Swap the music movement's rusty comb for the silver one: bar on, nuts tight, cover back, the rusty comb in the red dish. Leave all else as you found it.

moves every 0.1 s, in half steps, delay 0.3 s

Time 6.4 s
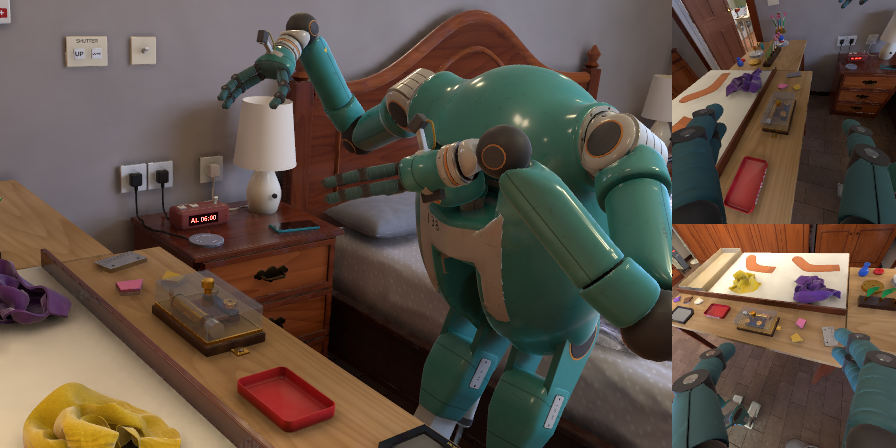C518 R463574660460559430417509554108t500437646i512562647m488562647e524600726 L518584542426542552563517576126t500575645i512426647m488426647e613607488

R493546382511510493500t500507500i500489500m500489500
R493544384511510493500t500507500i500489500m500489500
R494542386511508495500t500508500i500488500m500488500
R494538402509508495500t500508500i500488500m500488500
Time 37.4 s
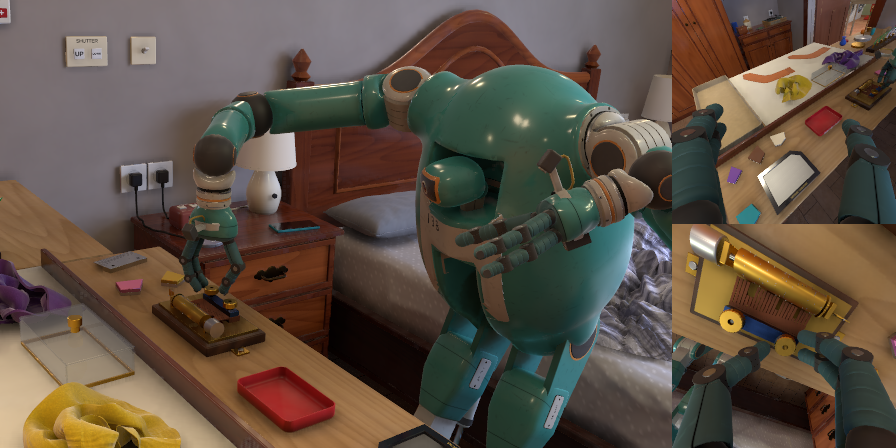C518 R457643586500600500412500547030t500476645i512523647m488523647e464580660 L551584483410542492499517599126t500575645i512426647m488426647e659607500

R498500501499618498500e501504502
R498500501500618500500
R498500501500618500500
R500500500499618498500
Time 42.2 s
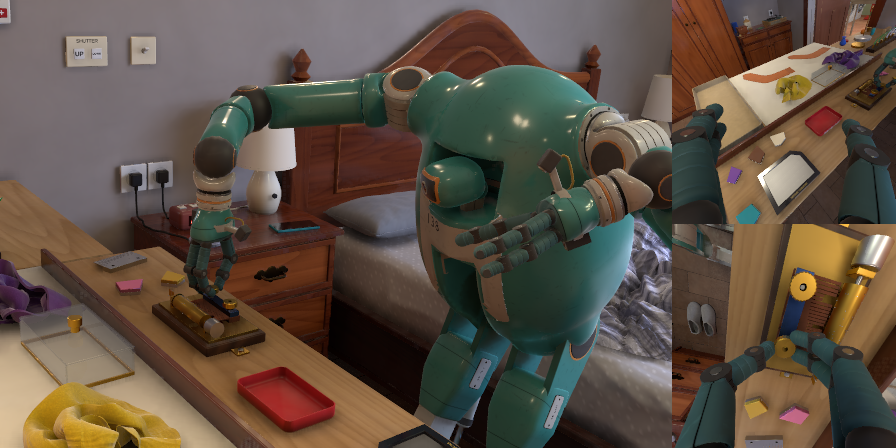C518 R457644586500600500454500411016t500482645i512515647m488515647e463576660 L551584483410542492499517599126t500575645i512426647m488426647e659607500

Rt500495500
Rt500497500
R500500500500524500500t500499500
R500498500500570500500
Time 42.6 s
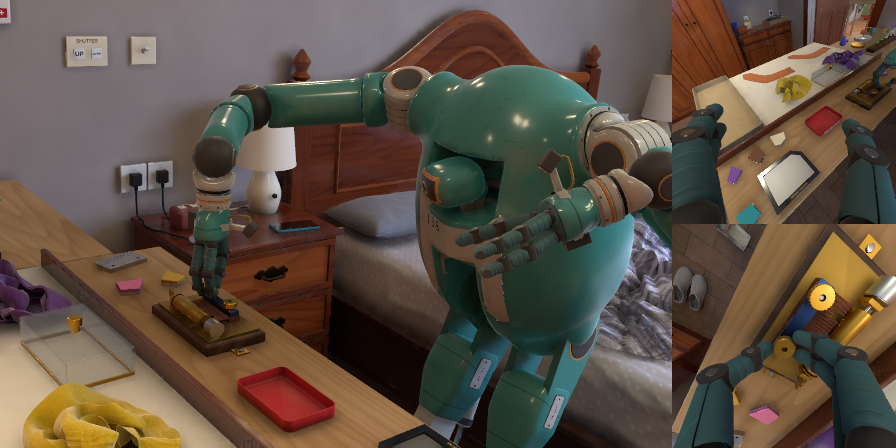C518 R457643586500600500474500403023t500478645i512519646m488519646e463576660 L551584483410542492499517599126t500575645i512426647m488426647e659607500

R502498499500604500500
R502498499499616498500
R502498499499618498500
R500498500499618498500
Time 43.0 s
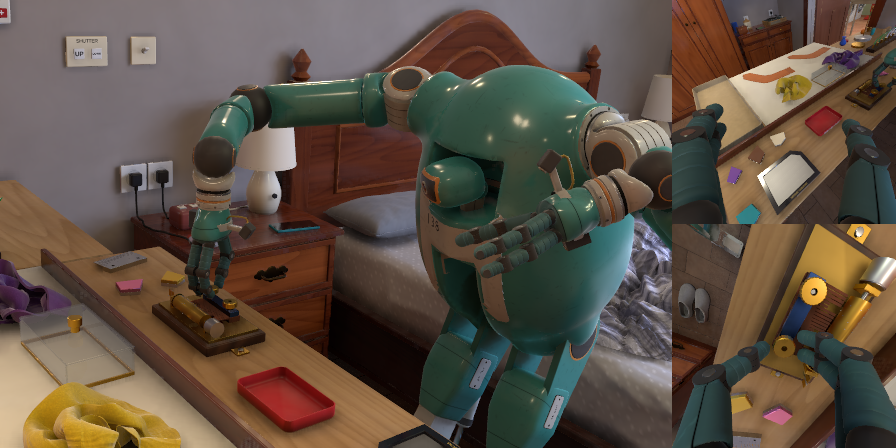C518 R456643586500600500451500413030t500476645i512523647m488523647e463576660 L551584483410542492499517599126t500575645i512426647m488426647e659607500

R499498498499618498500
R499500498502618499500e501502498
R500500500502618499500
R500500500499618498500
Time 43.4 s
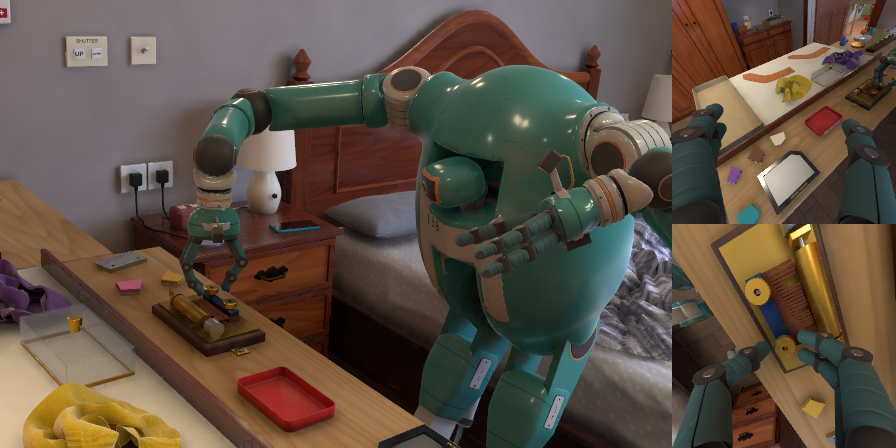C518 R457643586500600499402500482029t500476645i512523647m488523647e464578660 L551584483410542492499517599126t500575645i512426647m488426647e659607500

R500502500499618498500
R498498499500618500500
R498498499500618500500
R500502500499618498500
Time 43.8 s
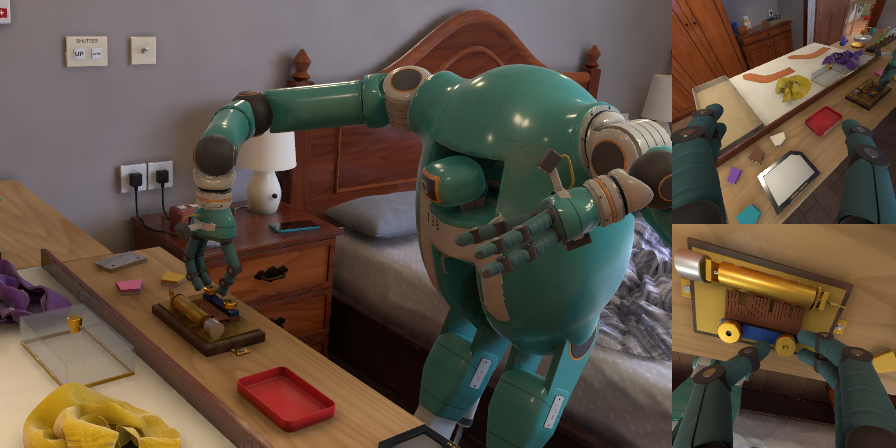C518 R457643586500600500425500566029t500476645i512523647m488523647e464579660 L551584483410542492499517599126t500575645i512426647m488426647e659607501

R498500501499616498500
R498500501501618498500
R498500501501618498500
R500500500500618500500
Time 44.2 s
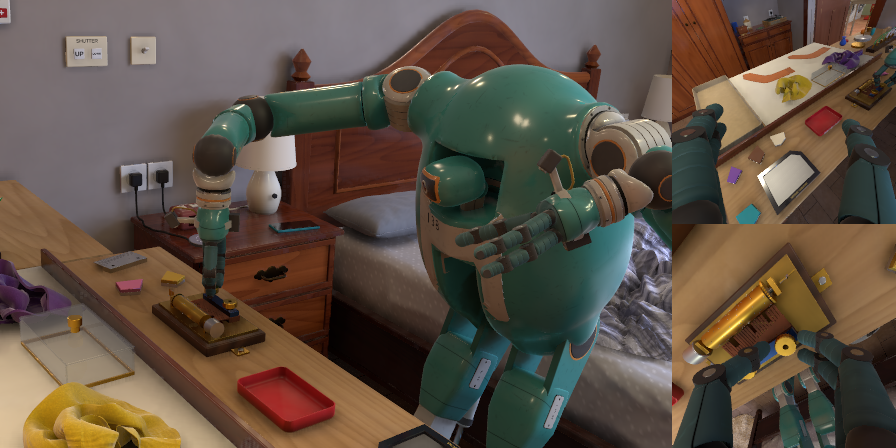C518 R457643585500600500493500600029t500476645i512523647m488523647e465582660 L551584483410542492499517599126t500575645i512426647m488426647e659607501

R500500500500618500500
R501500502500618500500
R499500502499618498500
R499502502499618498500
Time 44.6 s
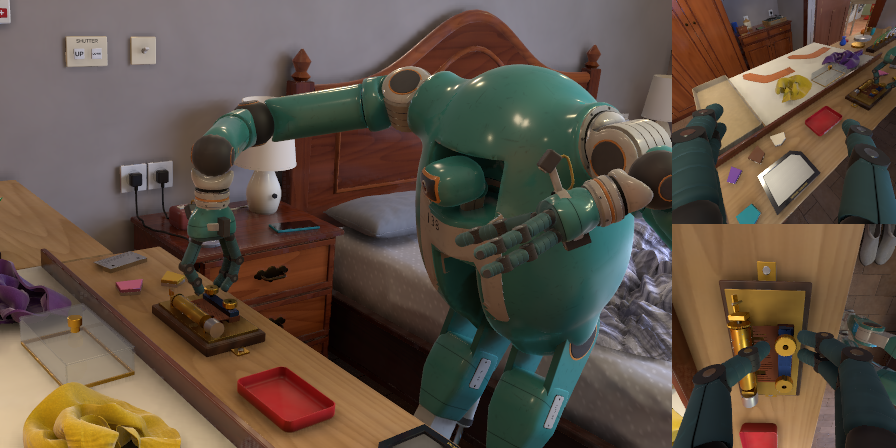C518 R456643585500600500581500559029t500476645i512523647m488523647e465584660 L551584483410542492499517599126t500575645i512426647m488426647e659607501

R501504502501618498500
R502504501501618498500
R500502500500618500500t500504500i500495500m500495500
R501504502500618500500
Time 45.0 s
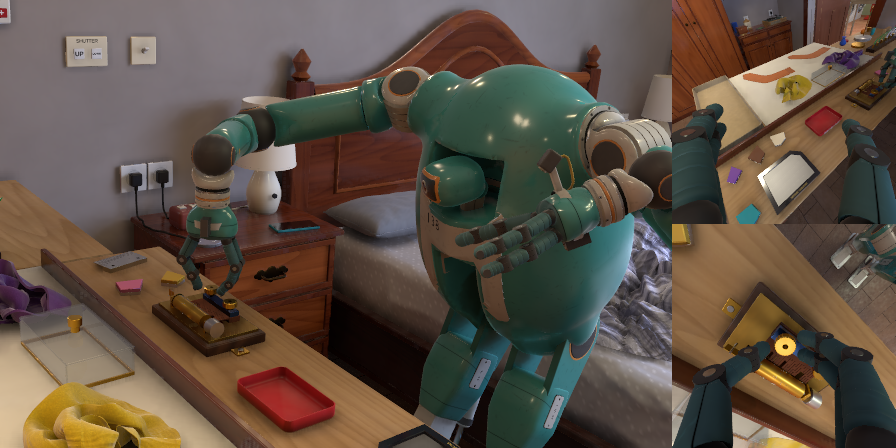C518 R456643586500600499597500474029t500476645i512523647m488523647e466587660 L551584483410542492499517599126t500575645i512426647m488426647e659607501

R502502499500594500500t500504500i500495500m500495500
R502502499499548498500t500504500i500495500m500495500
R500500500500514500500t500504500i500495500m500495500
Rt500499500i500495500m500495500
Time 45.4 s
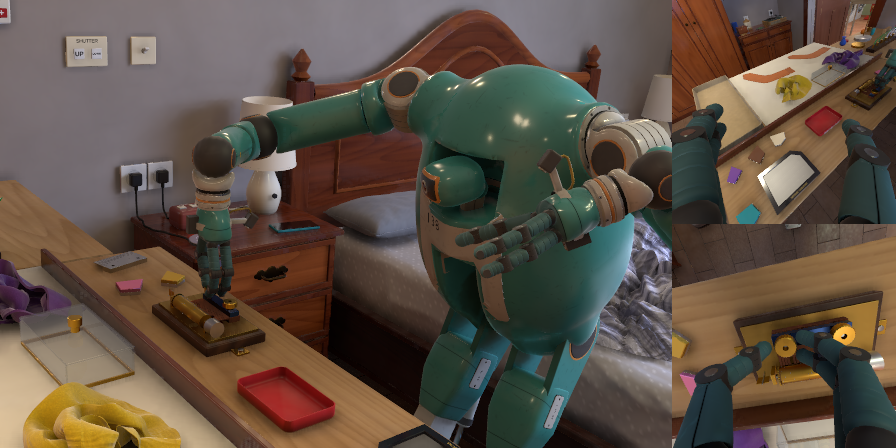C518 R456644586500600500540500408024t500478645i512520647m488520647e467591660 L551584483410542492499517599126t500575645i512426647m488426647e659607501

Rt500502499i500498499m500498499
R498500501500476500500t500511496i500492497m500492497
R498500501500430500500t500519492i500487494m500487494
R498500501500396500500t500521491i500484493m500485494
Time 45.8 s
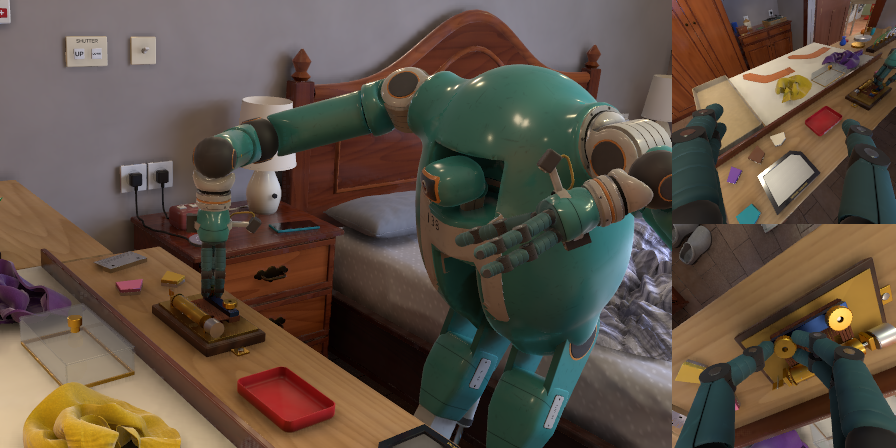C518 R457644586500600500519500402018t500481646i512516647m488516647e468592660 L551584483410542492499517599126t500575645i512426647m488426647e659607501

R500500500501384502500t500520491i500483493m500484493
R499498498501382502500
R499498498500382500500
R499498498500382500500m500485494
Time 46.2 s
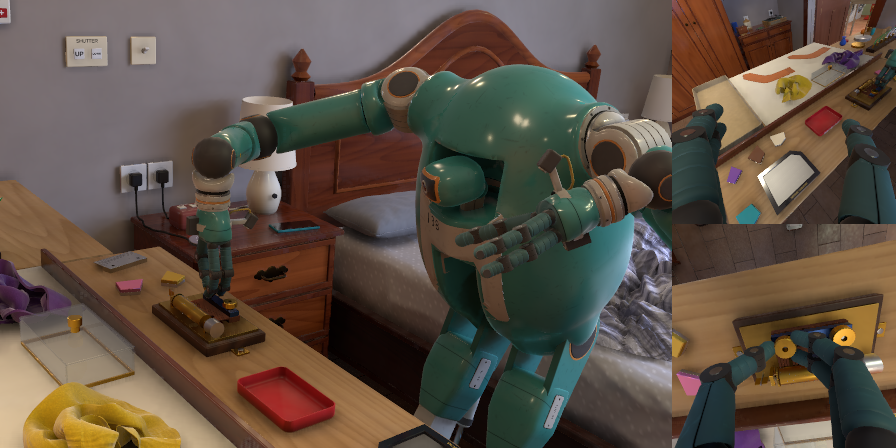C518 R456644586500600500561500421015t500483644i512515646m488515646e467590660 L551584483410542492499517599126t500575645i512426647m488426647e659607501

R499498498499382502500
R499498498499382502500
R501498498501382502500
R501498498501382502500
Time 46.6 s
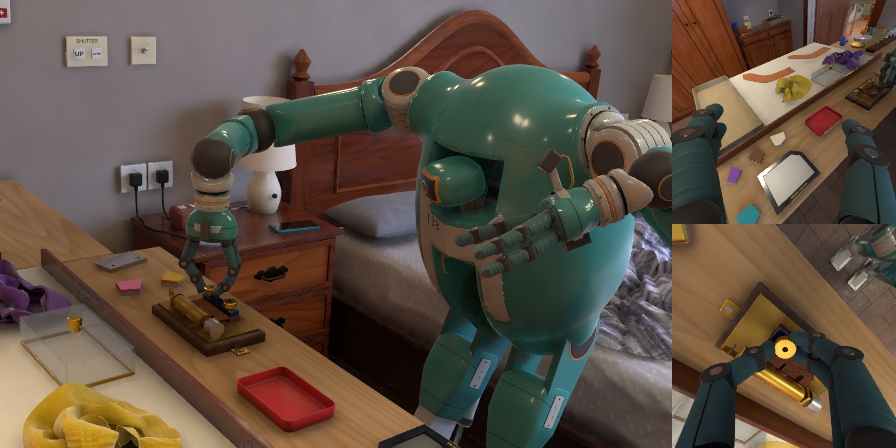C518 R456644586501600500600499498014t500483645i512515646m488515646e466587660 L551584483410542492499517599126t500575645i512426647m488426647e659607501

R501498498500382500500
R502498499500382500500
R502498499498382501500
R502498499498380501500
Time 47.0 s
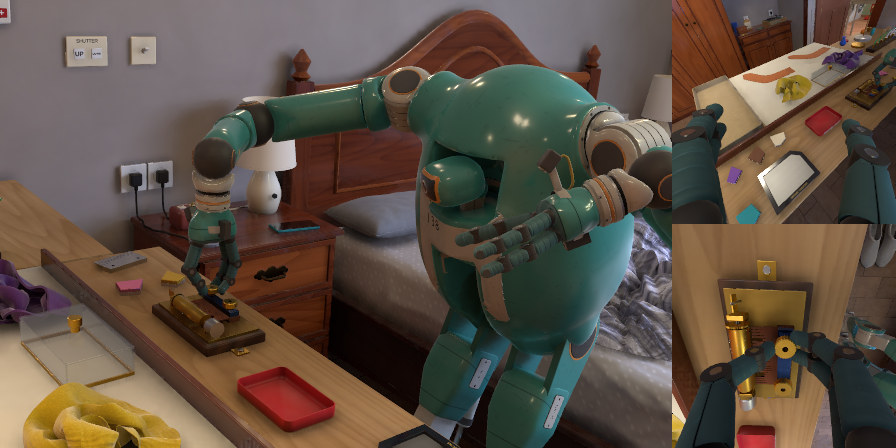C518 R456644586500600500564500576014t500483645i512515646m488515646e465584660 L551584483410542492499517599126t500575645i512426647m488426647e659607501

R502498499499382502500
R502498499501382502500
R502498499501382502500
R502498499500382500500
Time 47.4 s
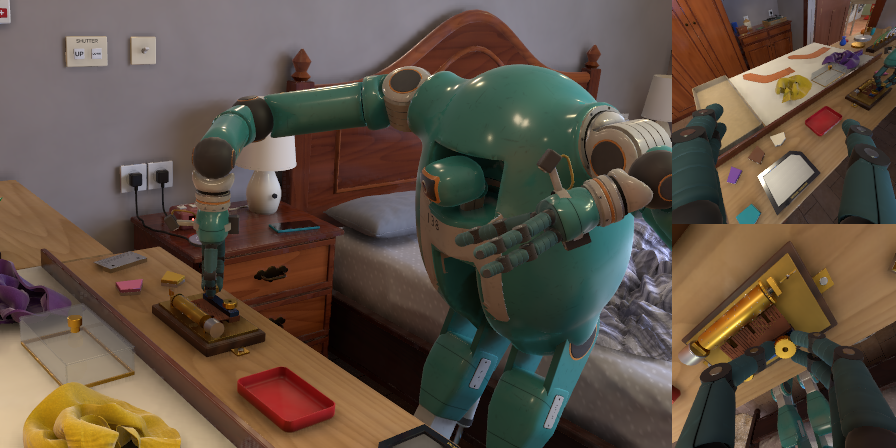C518 R457644586501600500480500598014t500483645i512515646m488515646e464581660 L551584483410542492499517599126t500575645i512426647m488426647e659607501

R500498500500382500500
R500498500498382501500
R500498500498382501500
R500498500501382502500
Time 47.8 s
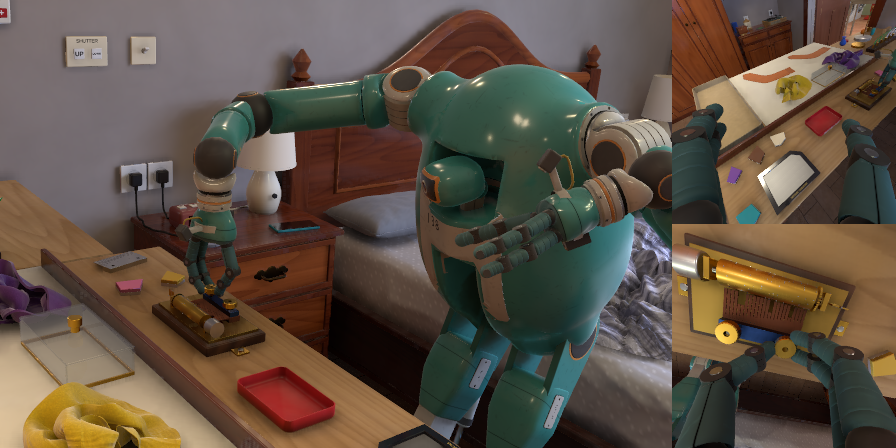C518 R457644586500600500411500546014t500483645i512515646m488515646e464579660 L551584483410542492499517599126t500575645i512426647m488426647e659607501

R500498500501382502500
R500498500500382500500t500511496i500491497m500491497
R500498500500382500500t500501500i500499500m500499500
R500498500500404500500t500499500i500501500m500501500
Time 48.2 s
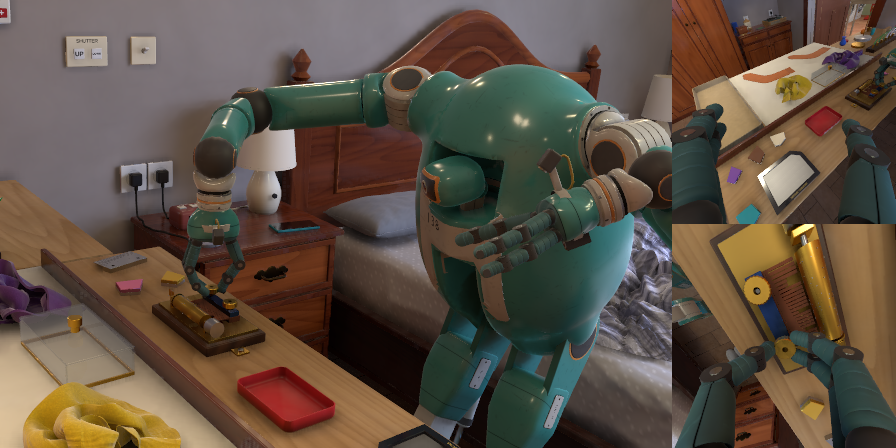C518 R457644586500600500409500459014t500483645i512515646m488515646e464577660 L551583483410542492499517599126t500575645i512426647m488426647e659607501

R500500500500452500500t500498500i500503500m500503500
R500500500t500497499i500504499m500504499
Rt500496500i500507500m500506500
Rt500495500m500506500
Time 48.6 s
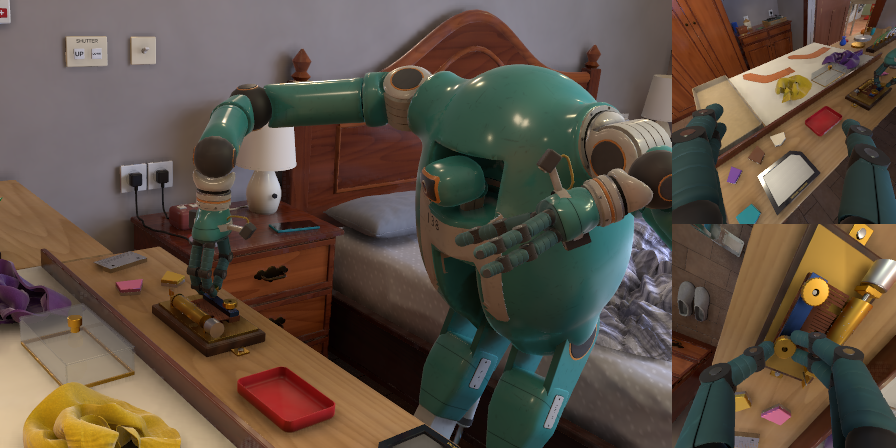C518 R457643586500600500468500405017t500481645i512516647m488516647e463576660 L551584483410542492499517599126t500575645i512426647m488426647e659607501

Rt500497500
R500500500500522500500t500499500
R500498500500568500500
R502498499500604500500
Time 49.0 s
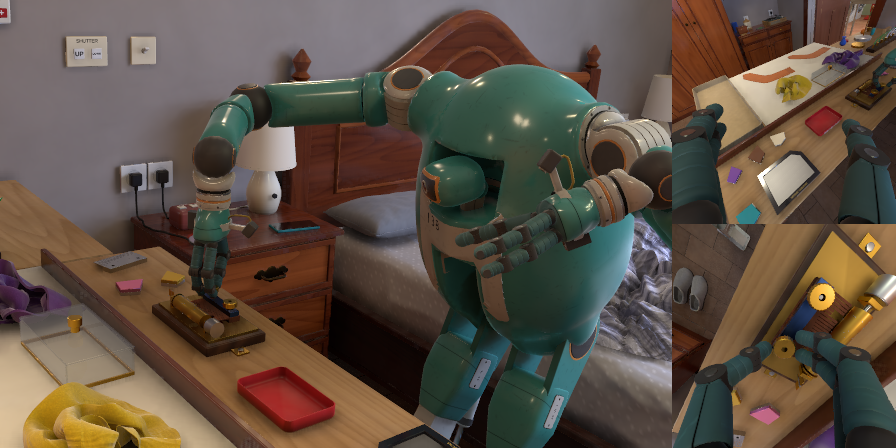C518 R457643586500600500474500404027t500477645i512521646m488521646e463575660 L551584483410542492499517599126t500575645i512426647m488426647e659607501

R502496499499616498500
R502496499499618498500
R500498500499618498500e499500498
R499500498500618500500
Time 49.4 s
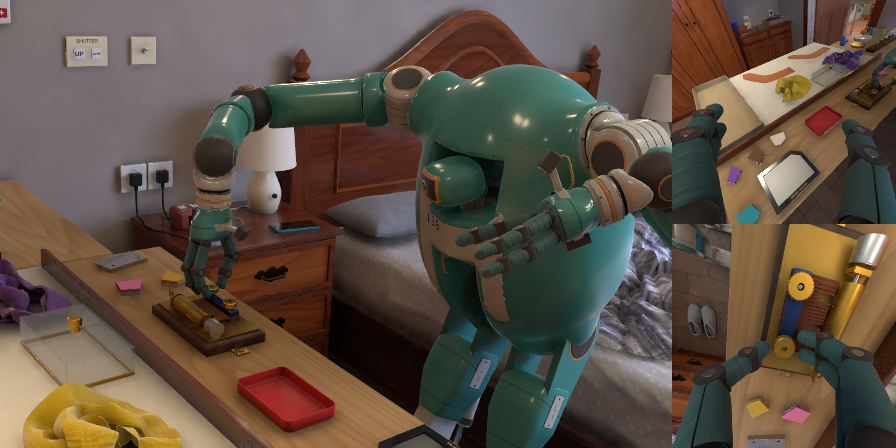C518 R457643586500600500434500425030t500476645i512523647m488523646e464576660 L551584483410542492499517599126t500575645i512426647m488426647e659607501

R499500498500618500500
R499500498499618498500
R500500500499618498500
R500500500501618498500
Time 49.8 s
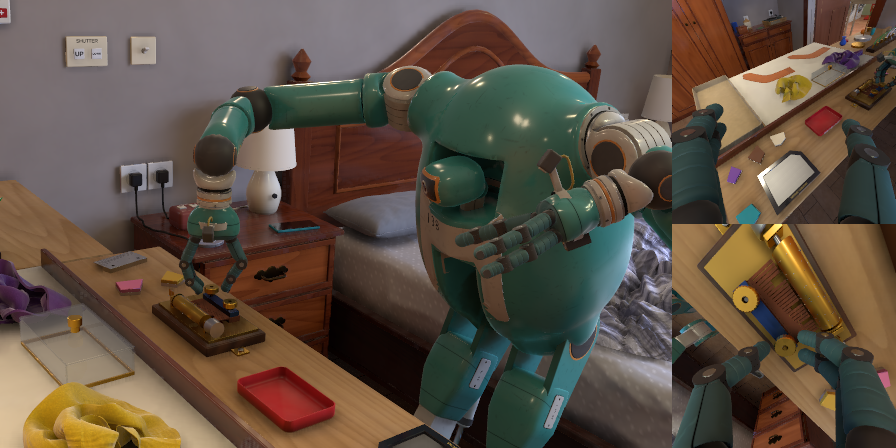C518 R457643586500600500400500505030t500476645i512523647m488523646e464577660 L551584483410542492499517599126t500575645i512426647m488426647e659607501

R498500499501618498500
R498500499500616500500
R500500500500616500500
R501500502499618498500
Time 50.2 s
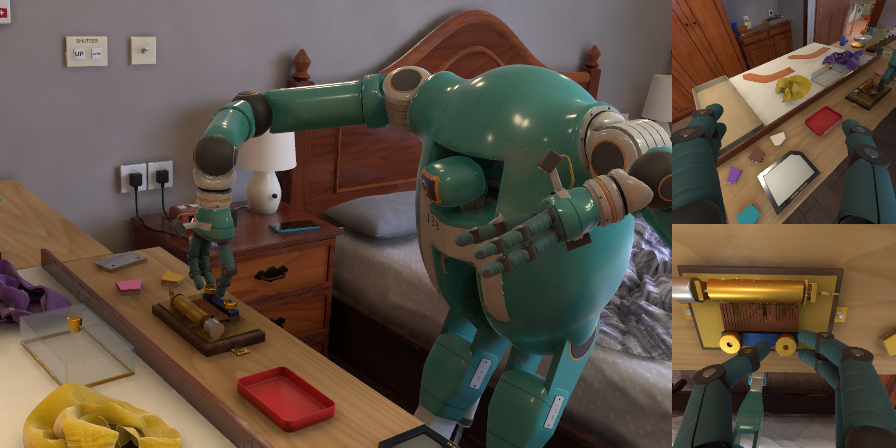C518 R457643586500600500441500581030t500476645i512523647m488523646e464579660 L551584483410542492499517599126t500575645i512426647m488426647e659607500

R498500501499618498500
R498500501500618500500
R498500501502618499500
R499502502501618498500
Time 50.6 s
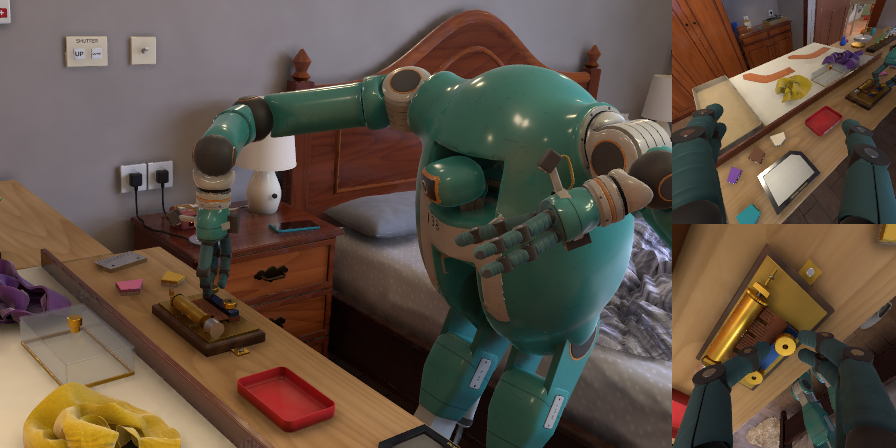C518 R457643585500600500515500599030t500476645i512523647m488523646e464582660 L551584483410542492499517599126t500575645i512426647m488426647e659607500

R498504501499618498500
R501504502500618500500t500504500i500495500m500495500
R501504502500618500500
R500502500499594498500i500495500
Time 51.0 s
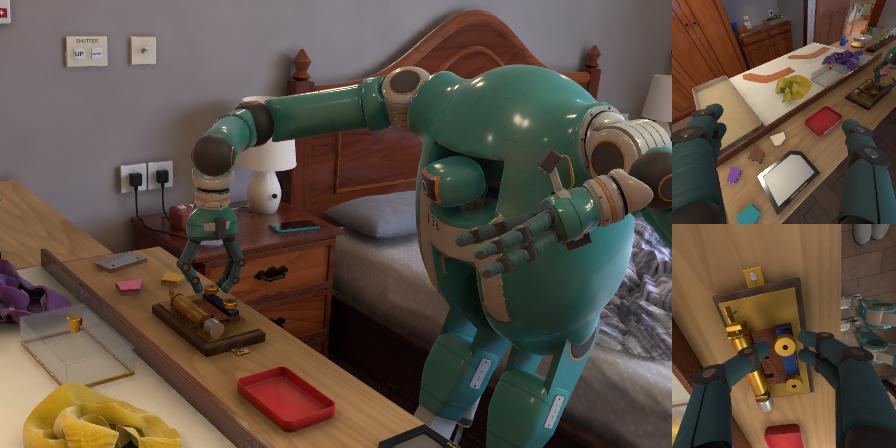C518 R456643586500600500592500540030t500476645i512523647m488523646e465584660 L551584483410542492499517599126t500575645i512426647m488426647e659607500

R500502500499548498500t500504501i500495500m500495500
Rt500504501i500495500m500495500
Rt500504500i500495500
Rt500501500i500499500m500499500
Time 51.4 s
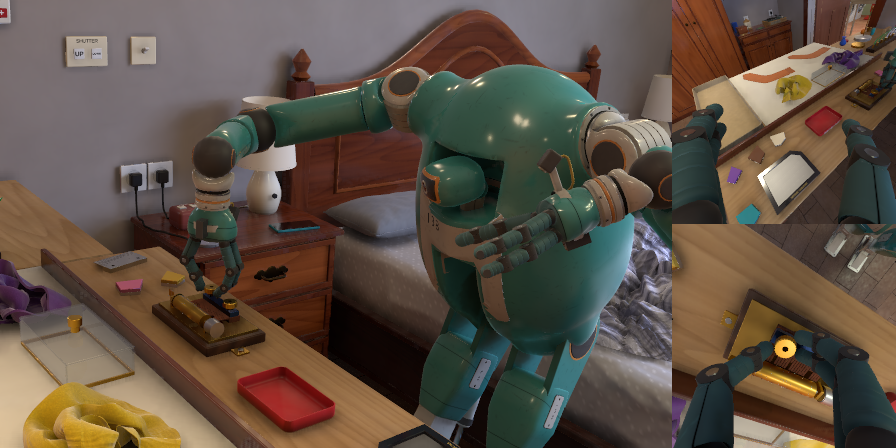C518 R456644586500600500592500460022t500479645i512519647m488519646e466588660 L551584483410542492499517599126t500575645i512426647m488426647e659607500

R500500500500478500500t500509497i500493498m500495498
R500500500501432502500t500517493i500488495m500489496
R499500498501396502500t500522489i500483492m500484493
R499500498501384502500t500516493i500487495m500489496
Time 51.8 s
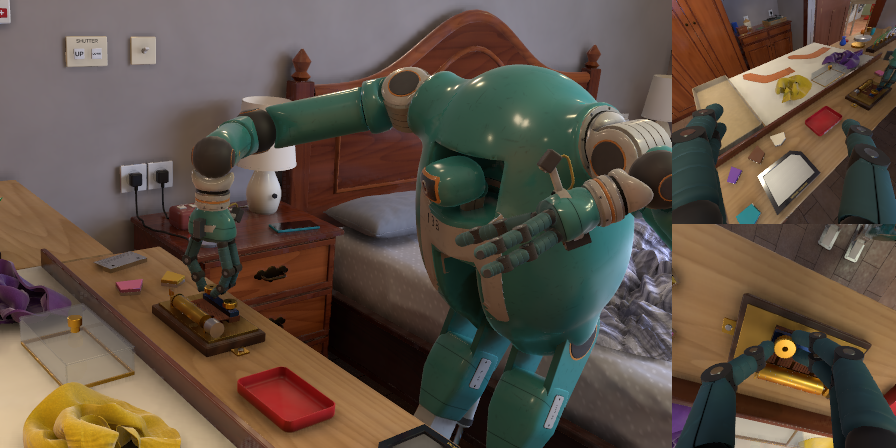C518 R456644586500600500589499455018t500481646i512517647m488517647e466588660 L551584483410542492499517599126t500575645i512426647m488426647e659607500

R501500498500382500500t500514494i500488496
R502498499500382500500m500491496
R502498499499382502500t500515493i500487495m500490496
R502498499499382502500t500514494i500488495
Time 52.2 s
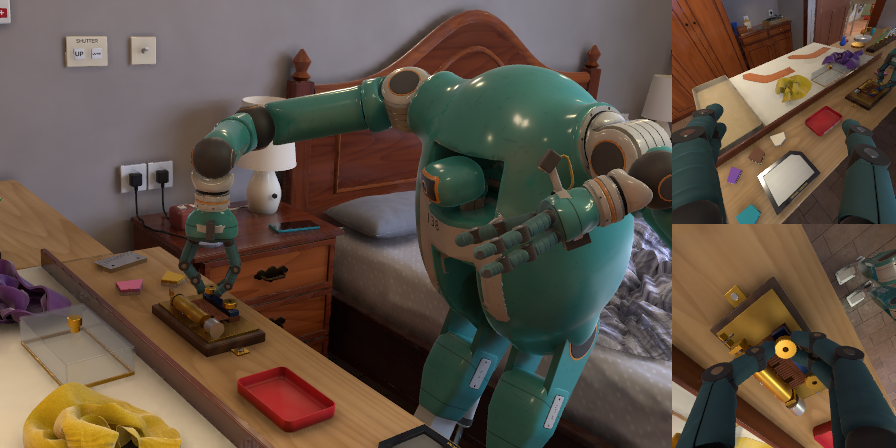C518 R456644586500600500598500520015t500483645i512516646m488515646e465585660 L551584483410542492499517599126t500575645i512426647m488426647e659607500

R502498499501382502500m500491497
R502498499500382500500t500515493m500490496
R502498499500382500500t500515494m500491497
R502498499499382502500t500516493i500487495m500489496
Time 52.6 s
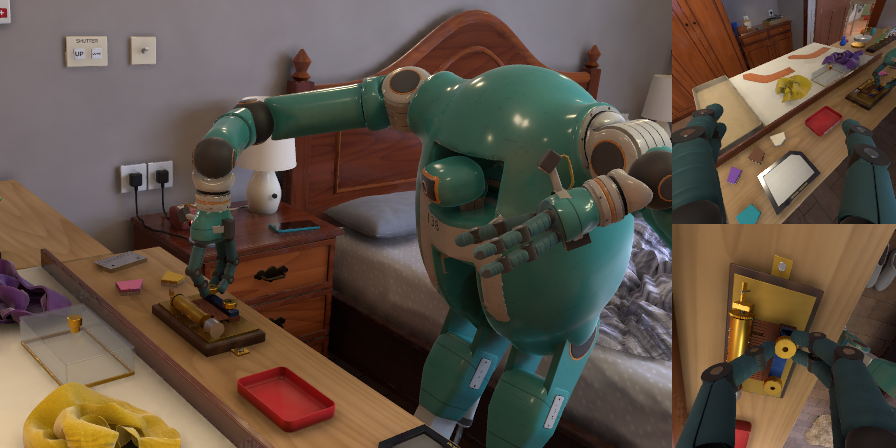C518 R456644586500600500546500589015t500483645i512516647m488515646e465583660 L551584483410542492499517599126t500575645i512426647m488426647e659607500

R500498500499382502500m500490496
R500500500500382500500m500489496
R500500500500382500500t500518492i500485494m500487495
R501500502501382502500t500520491i500483493m500485494
